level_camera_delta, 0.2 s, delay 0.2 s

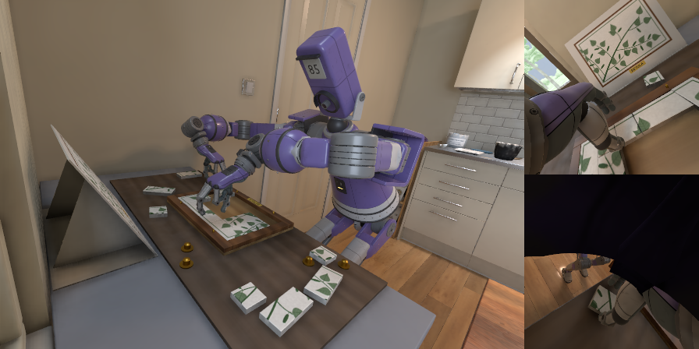R -163 339 978, 0 100 0, 92 0 -39, 56, tips 15 11 124, 24 82 125, 6 83 125, -10 40 66. L -104 318 646, -15 98 -9, 74 17 65, 56, tips 15 -12 124, 24 -82 125, 7 -84 125, -10 -41 59. Base. Camera 383, 3 30 95, 99 -11 0

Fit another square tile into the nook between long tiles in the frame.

R500500500500500500501t500500500i500500500r500500499 L528481436503500495501t500501500i500499500m500501500r500501507 B500500500
